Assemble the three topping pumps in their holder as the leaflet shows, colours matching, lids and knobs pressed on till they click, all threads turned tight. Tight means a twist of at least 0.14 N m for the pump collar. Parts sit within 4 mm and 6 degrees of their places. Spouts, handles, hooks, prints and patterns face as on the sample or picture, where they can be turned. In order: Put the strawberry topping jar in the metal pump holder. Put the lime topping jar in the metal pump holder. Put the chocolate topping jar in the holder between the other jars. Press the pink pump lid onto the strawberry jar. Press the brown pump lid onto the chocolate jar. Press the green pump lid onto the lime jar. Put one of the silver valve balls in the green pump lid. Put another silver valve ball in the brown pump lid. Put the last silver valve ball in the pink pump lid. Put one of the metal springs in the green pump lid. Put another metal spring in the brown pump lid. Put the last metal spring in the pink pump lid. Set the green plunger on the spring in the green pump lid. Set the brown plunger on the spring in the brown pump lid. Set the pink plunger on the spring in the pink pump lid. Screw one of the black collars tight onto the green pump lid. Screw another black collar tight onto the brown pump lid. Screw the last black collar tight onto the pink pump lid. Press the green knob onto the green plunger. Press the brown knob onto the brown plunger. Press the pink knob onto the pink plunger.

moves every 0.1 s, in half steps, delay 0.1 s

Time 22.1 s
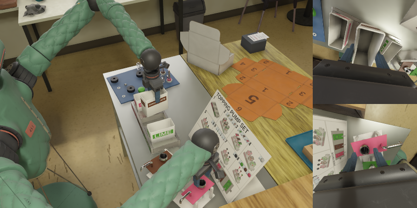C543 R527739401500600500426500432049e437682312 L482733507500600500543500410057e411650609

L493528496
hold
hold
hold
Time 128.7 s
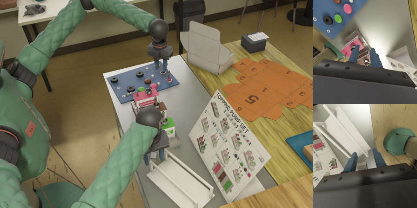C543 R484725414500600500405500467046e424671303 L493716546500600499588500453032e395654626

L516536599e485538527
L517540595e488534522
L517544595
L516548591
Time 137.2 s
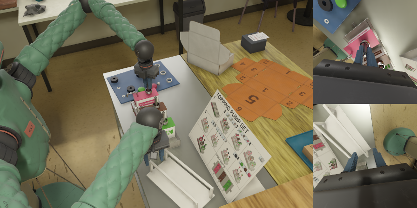C543 R484725414500600500406500467046e424672303 L475734533500600500588500453013e394660629

hold
L494488500
L498470501
L501446498e505478487
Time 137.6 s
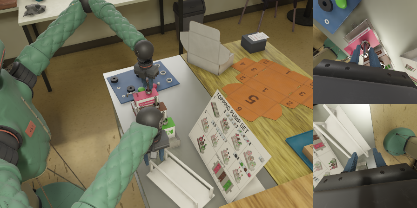C543 R484725414500600500405500467046e424671303 L474734534500600500588500453025e394660629

L506436479e517468473
L512436454e536468458
L524460422e562472438
L535480396500500500475e583478418
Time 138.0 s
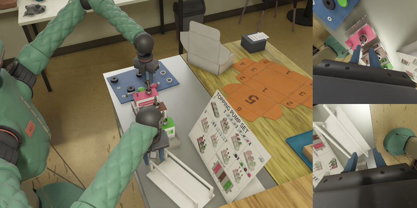C543 R484725414500600500405500467046e424671303 L476722529500600500588500453025e395653625

L540494384e592484408
L538500384e589490405
L536500385e583494404
L535500389e577500402
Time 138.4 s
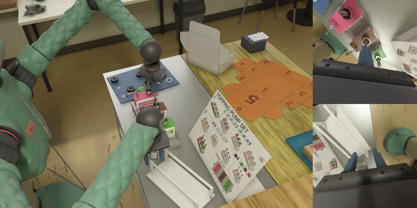C543 R484725414500600500406500467046e424671303 L485720505500600501588501453000e412648607

L533500397e570504407
L528504410e559508416
L516518446e543516445
L506532479e530524471
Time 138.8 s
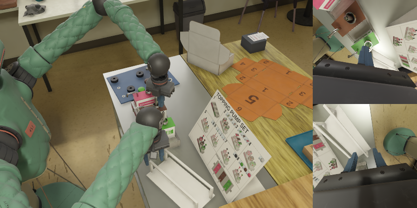C543 R484725414500600500406500467046e424671303 L492721483500600501588500453000e425646588

L501536498e521528489
L498534501e519528492
L497530503e517524492
Le515522491
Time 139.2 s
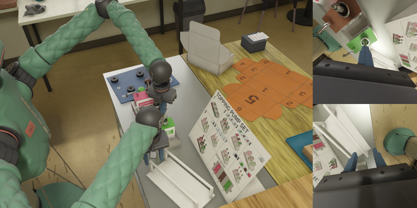C543 R484725414500600500406500467046e424671303 L493725479501600500588499453000e428648586

L498530501
hold
L497528503
L495516503
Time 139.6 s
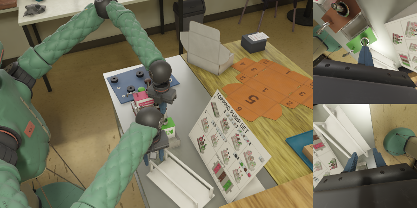C543 R484725414500600500405500467046e424671303 L493725479501600500588499453000e428648586

L495504503
L495492503
L494482507
L489472528
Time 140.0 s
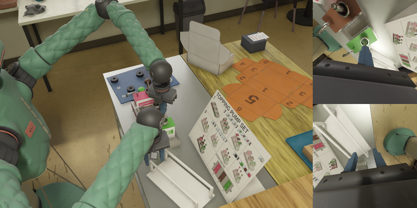C543 R484725414500600500405500467046e424671303 L494725479500600500588500453000e428648586

L480468555500498500540e476494537
L472472584500494500540e460494558
L469476604500494500540e450502574
L469486610500494500540e449514576
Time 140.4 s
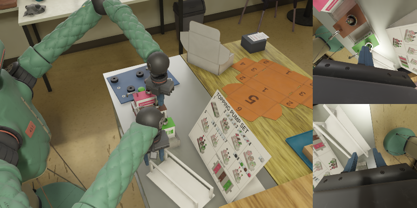C543 R484725414500600500406500467046e424671303 L490720490500600500589500455006e421646595

L468490614500492500533e444518579
L467498609500492500500e444520574
L467504611500494500500e440526573
L467510609499494502500e441530567
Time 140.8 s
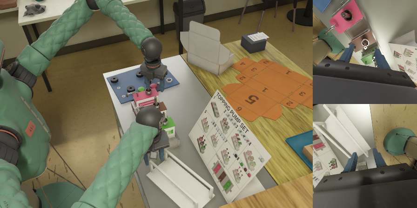C543 R484725414500600500405500467046e424671303 L484718513501600500591499459061e407648613

L468514607499494502500e442532565
L468518607502494501500e440534563
L468524607502494501500e439538561
L468528605500492500500e438542556
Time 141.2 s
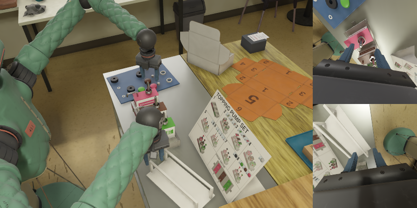C543 R484725414500600500405500467046e424671303 L477722536500600500593500463061e391654629

L468530605500492500500e436542554
L468534605500494500500e435544549
L469536604502494501500e439546544
L469540602502494501500e440548540
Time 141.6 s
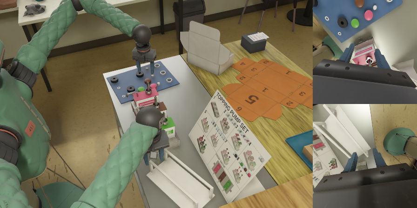C543 R484725414500600500405500467046e424671303 L471728559500600499595500468061e375663641

L470542600500494500500e441546536
L470548600500494500500e440546534
L470552598500494500500e445550529
L472554592502494501500e450546524
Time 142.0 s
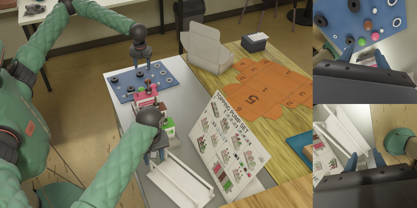C543 R484725414500600500406500467046e424671303 L465738581500600500596500472061e359673650

L474556590502494501500e453544521
L475564587500494500500e456542518
L477570574500496500500e463536513
L484560552
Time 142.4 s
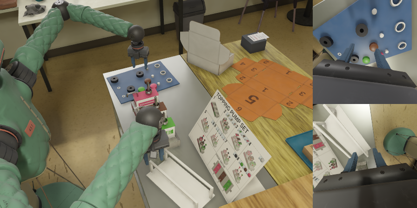C543 R484725414500600500405500467046e424671303 L460749598500600500597500476061e346683656

L491548529502498499500
L496526509
hold
hold
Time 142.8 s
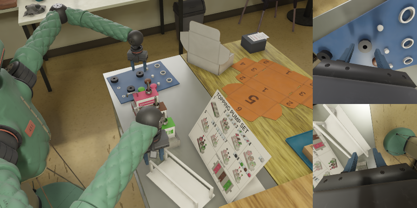C543 R484725414500600500405500467046e424671303 L457763608500600500598500478061e342688657

hold
hold
hold
L499496496
hold
